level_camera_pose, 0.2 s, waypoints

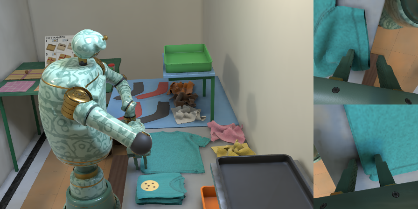R -125 1012 1563, 7 100 1, 100 -7 -1, 33. L -190 1014 1847, 0 100 0, -100 0 1, 41. Base. Camera 1027, -2 40 92, 100 5 0
R469753641507600501600493499033 L452753712500600500400500501041 B500500500

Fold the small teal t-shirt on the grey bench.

R469754641507600501600493499033 L452755712500600500400500501041
